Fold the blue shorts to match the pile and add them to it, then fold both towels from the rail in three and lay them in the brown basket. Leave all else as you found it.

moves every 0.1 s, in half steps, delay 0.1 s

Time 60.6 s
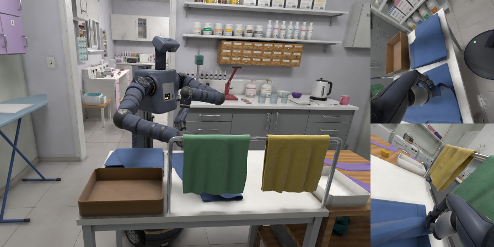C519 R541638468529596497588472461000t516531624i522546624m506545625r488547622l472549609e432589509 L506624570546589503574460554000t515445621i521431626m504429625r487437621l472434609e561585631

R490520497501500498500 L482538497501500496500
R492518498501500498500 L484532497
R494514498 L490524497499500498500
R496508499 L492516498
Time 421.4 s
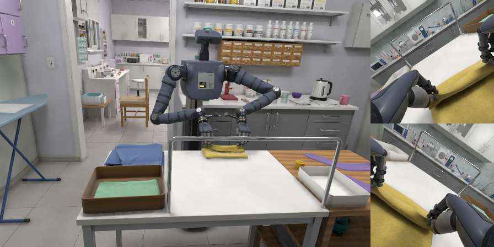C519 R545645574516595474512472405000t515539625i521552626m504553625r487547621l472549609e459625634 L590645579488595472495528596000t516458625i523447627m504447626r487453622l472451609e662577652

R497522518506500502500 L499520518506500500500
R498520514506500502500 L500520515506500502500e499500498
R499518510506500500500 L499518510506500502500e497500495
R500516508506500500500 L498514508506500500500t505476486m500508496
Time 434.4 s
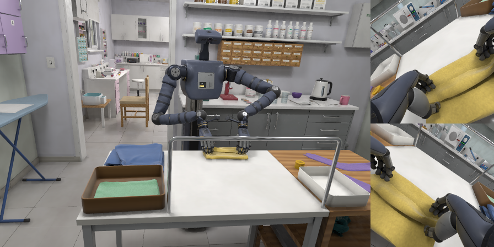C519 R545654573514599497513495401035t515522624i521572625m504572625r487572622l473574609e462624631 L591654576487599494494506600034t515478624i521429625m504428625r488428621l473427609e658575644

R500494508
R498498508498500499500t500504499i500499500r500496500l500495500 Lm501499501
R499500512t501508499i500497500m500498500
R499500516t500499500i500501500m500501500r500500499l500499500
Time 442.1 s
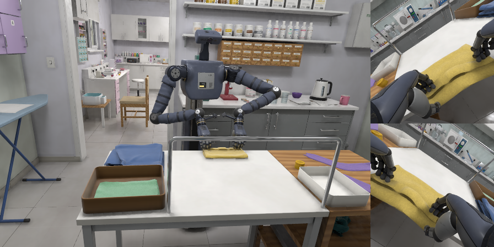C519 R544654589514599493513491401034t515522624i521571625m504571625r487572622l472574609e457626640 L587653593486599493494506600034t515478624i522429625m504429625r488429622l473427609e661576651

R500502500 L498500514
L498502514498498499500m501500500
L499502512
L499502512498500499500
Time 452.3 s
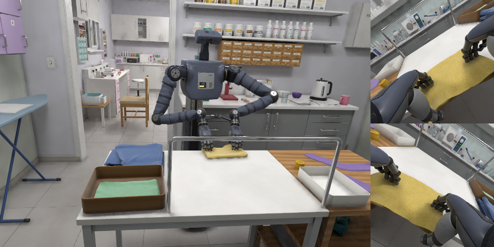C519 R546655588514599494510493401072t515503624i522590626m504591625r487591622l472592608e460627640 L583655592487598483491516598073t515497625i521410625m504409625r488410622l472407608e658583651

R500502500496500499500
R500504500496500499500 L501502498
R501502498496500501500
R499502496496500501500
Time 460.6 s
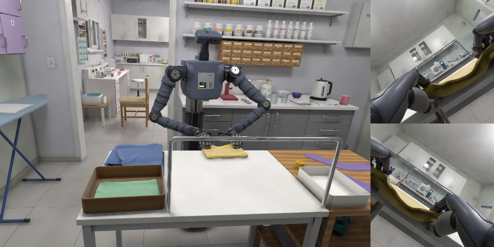C519 R545657589521557421512418444010t515532625i521556627m504557626r487555623l472555609e454627651 L588657593494557418501582557011t515468625i521443627m504442626r487444622l473446609e653602665

Rt500504499r501494499 Lm500508498r500507499
Rm500493499 Lm500506498
Rt501516495i499488496m501494497 Lt501482495i499511497m501506497
Rt502529490i498483494m501492496r501494497 Lt502471490i498517494m501508495
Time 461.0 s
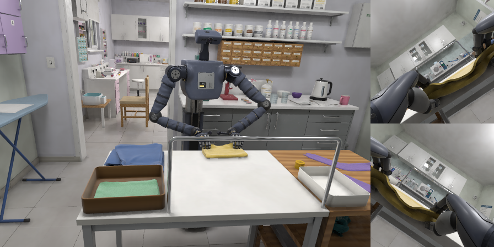C519 R545657589522557421512418444008t515532626i522557627m504555627r487551623l472549610e454627651 L588657593494557418501582557010t515470626i522444626m504445627r487449622l472451609e653602665

Rt504537484i498479491m501490494r501493497 L502502501502500501500t504463484i498522491m501511494
Ri498479491 Lr502506497
Rt504534484 Li499521491
hold
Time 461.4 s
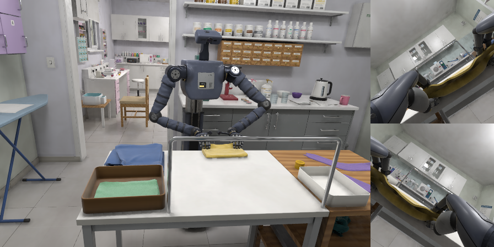C519 R545657589521557421512418444004t515536625i520555627m504555627r487550623l472549609e454627651 L588657593494557418501582557006t514467625i520446626m504445627r487449623l472451609e653602665

R500498500502500501500m501489494 L500498500502500501500m501512494
R500490500504500501500i499478491 L500488500504500501500t504465484i499521491
R501476498506500502500 L501474496506500500500
R501460496508500500500 L502460492508500500500
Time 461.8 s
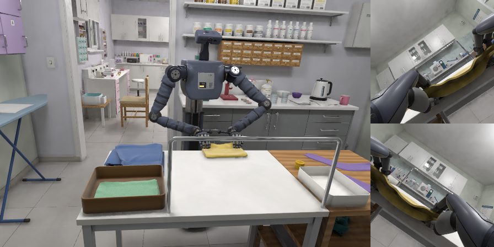C519 R545655589521559422513419443004t515536625i521555627m504554626r487548622l472549609e454626651 L588655593494559419501581559006t515466625i521446627m504445626r488451622l472451609e654601665

R500450492510500501500r501496498e488494490 L501450490510502501500
R501446488510500501500t503534484m500489494 L501444488510502501500e524462495
R503444484510500501500 L503444484510500501500e523462494
R502444480510500501500 L501446482510500501500e518466495
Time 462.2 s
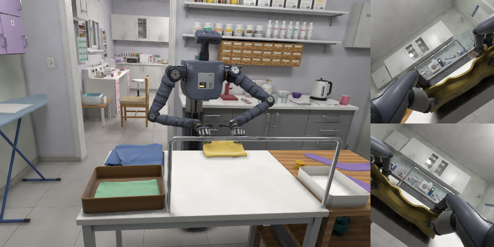C519 R545645587521565427513424437003t516536625i522555627m503554626r488545621l472549609e451625650 L589644591493565424501576565006t515467625i522446627m504445626r488452622l472451609e659594665

R502444478510500501500 L502446480510500501500e517466492
R502444478510500501500 L502444478510500501500i497521491
R503446476508500500500 L501446475510500501500
R503446476508500500500 L501446473510500501500
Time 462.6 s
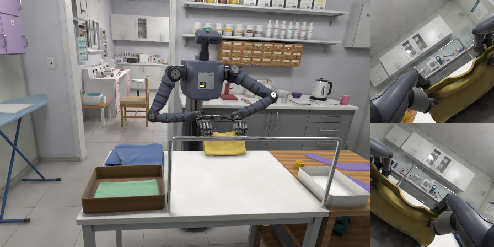C519 R546633582521570432514429431003t516536625i522555627m503554626r488545620l472549609e452625646 L589633586493570429501571571006t515467625i522447627m504446626r488452621l472451609e663587664

R503446476510500501500 L503446476510500501500t504464484
R501446475510500501500 L503446476510500503500i497521491m501512495e511462484
R503446476508500500500 L503448476508500502500e509460482
R503448476508502500500 L503448476508500500500
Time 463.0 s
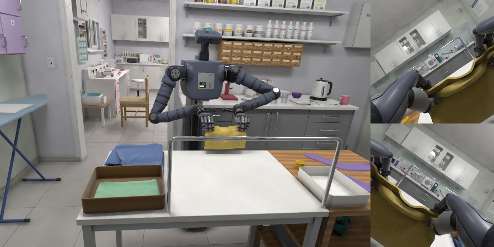C519 R546621577520575437514434426003t516536625i522554627m503553626r488545620l472549609e455625641 L589621581492575435500565576005t515468625i521448626m503447626r488453621l472451609e665579661

R501448473508502502500e527496456 L503446476508500500500t504462483
R503448476508500502500e528494452 L503446476508500500500r500502499
R503446476508500500500 L501448473508500500500
R501448473508500500500 L501448473508500500500
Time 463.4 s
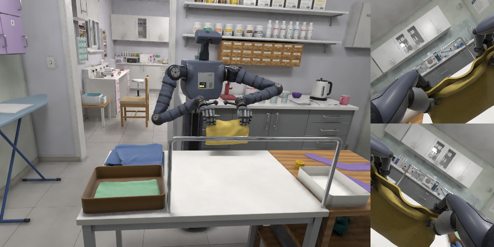C519 R547610572519579442515439422003t516536625i522554627m503553626r488545620l472549609e461625632 L590610576492579440500561580005t515468626i520448626m503447626r488453621l472451609e667571658

R503450476508500500500 L501450475506500500500
R502454478506500502500 L502452478506500500500e501460484
R502462480506500502500 L504462480506500502500
R501472484 L502472486504500501500i499521491
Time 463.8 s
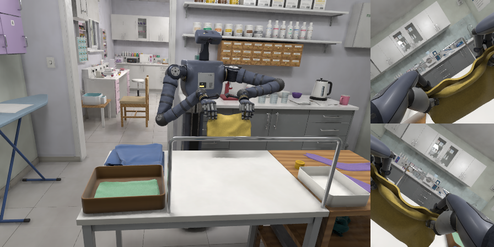C519 R547600567519582446515443419003t516536625i522554627m503553626r488545620l472549609e469623623 L590599570491582444500557582005t515468626i520448626m503448626r488453621l472451609e667563654

R502484492502500499500 L500484492
R501494498
hold
hold
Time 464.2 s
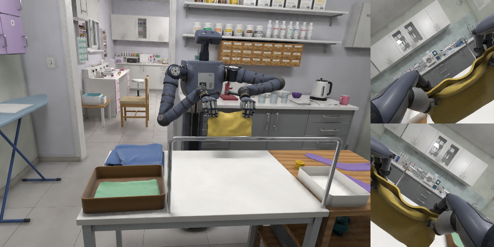C519 R547597565519583447515445418003t516536625i522554627m503553626r488545620l472549609e472622619 L591596569491583445499556583005t515469626i521449626m503448626r488453621l472451609e667560653

L500500500502500501500
hold
hold
hold
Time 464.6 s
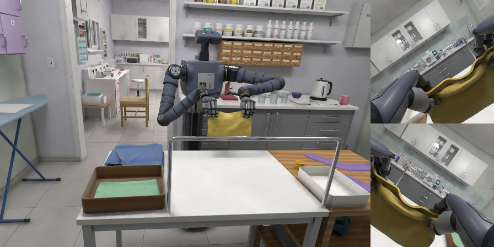C519 R547597565519583447515445418003t516536625i522554627m503553626r488545620l472549609e472622619 L591597569491583445499555584005t515469626i521449626m503448626r488453621l472451609e667560653

hold
hold
B500500497
B500500490
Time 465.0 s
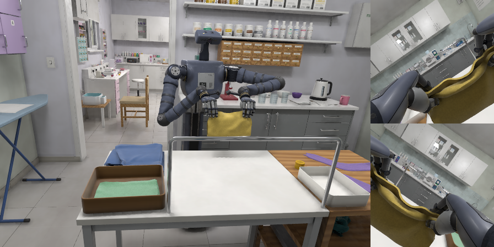C519 R547597565519583447515445418003t516536625i522554627m503553626r488545620l472549609e472622619 L591597569491583445499555584005t515469626i521449626m503448626r488453621l472451609e667560653

B500500481
B500500473
R496498499 L496500499 B500500465
B500500457
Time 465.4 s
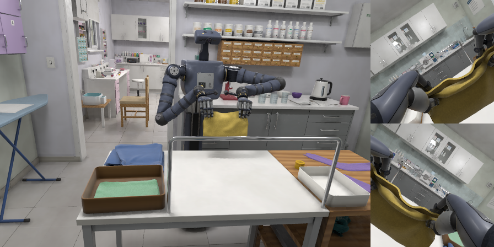C519 R539597564516583446510445417003t516536625i522554627m503553626r488545620l472549609e469622623 L583597565487583446505555583005t515469626i521449626m503448626r488453621l472451609e665560646

R498500501 B500500450
B500500444
L498500501 B500500439
B500500433
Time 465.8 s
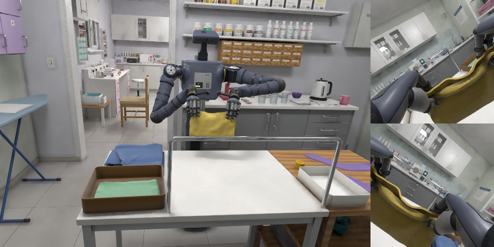C519 R519597565507583444496445417003t515536625i522554627m503553626r488545620l472549609e459622633 L562597559479583449518555582005t516469626i521449626m503448626r488454621l472451609e656560627

B500500429
L498498499 B500500425
R498498501 Lm501510495 B500500422
B500500420
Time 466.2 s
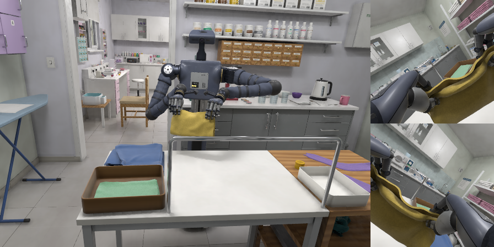C519 R492597572495583444478445420003t515536625i522554627m503554626r488545620l472549609e448622651 L532597556468583455535555576005t517469626i520449626m503448626r488454620l472451609e640560602

B500500418
L499500502 B500500418
R500500500 B500500418
B500500420
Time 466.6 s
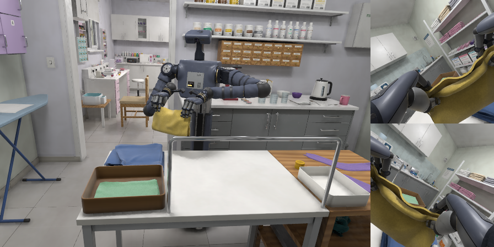C519 R463597586481583447459445427003t514536625i522554627m503554626r488545621l472549609e441622673 L499597561458583464553555565005t518469626i520449626m503449626r488455620l472451609e614560579

B500500422
Lr500501500 B500500425
Lt501461483 B500500429
B500500434
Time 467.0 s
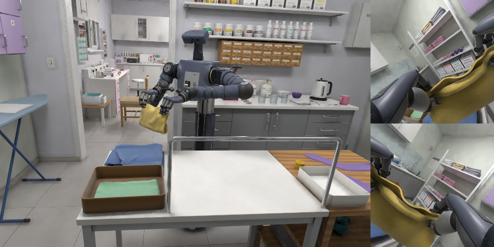C519 R441597606469583453443445439003t514536625i522554627m503554626r488545621l472549609e439622696 L469597573451583475567555551005t519469626i520449626m503449626r488455620l472451609e585560563

Lm502509495r500501500 B500500439
B500500445
L502498499 B500500452
B500500459
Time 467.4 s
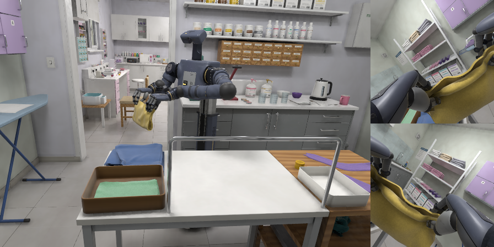C519 R427597624461583460433445450003t513536625i522554627m503554626r488546621l472549609e442622714 L449597587447583484575555538004t519468626i520448626m504449625r488456620l472451609e560560556

R502500499 B500500466
B500500474
L502500499 B500500483
R501498498 B500500491
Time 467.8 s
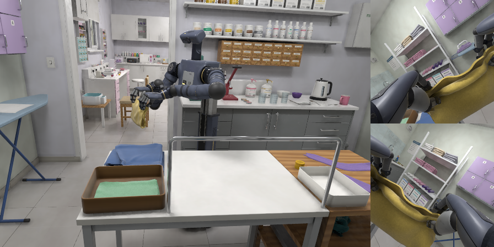C519 R421597634458583463429445457003t513536625i522554627m503554626r488546621l472549609e445622723 L440596595446583489578555530004t520468626i520448626m504450625r488456620l472451609e546560554

L502500499 B502500497
R502500499 B510500500
B521500501
B531500501
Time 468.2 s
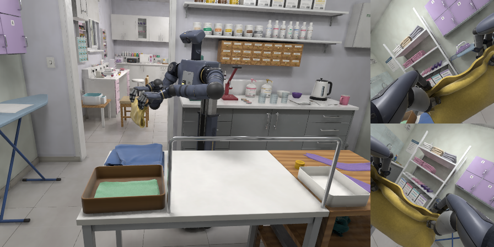C519 R419596634457583464429444458003t513536625i522554627m503554626r488546621l472549609e444622724 L438596595445583489578555530004t520468626i520448626m504450625r488456620l472451609e543560553

B540500501
B549500500
B556500500
B561500500
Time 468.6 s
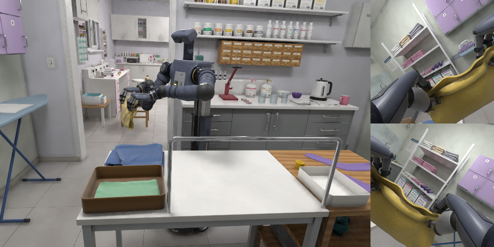C519 R403597623457583464428444458003t513536625i522554627m503554626r488546621l472549609e431622714 L422596583445583489578555530004t520468626i520448626m504450625r488456620l472451609e529560543

B564500500
B566500500
B566500500
B565500500
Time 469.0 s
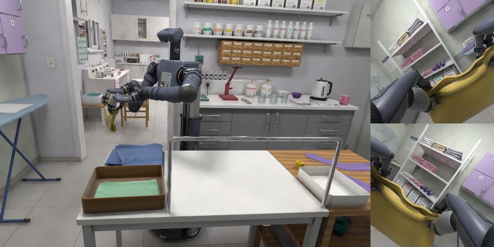C519 R380597606457583464428445458003t513536625i522554627m503554626r488546621l472549609e408622697 L399597566446583490578555530004t520468626i520448626m504450625r488456620l472451609e507560526

B561500500
B555500500
B548500500
B540500500
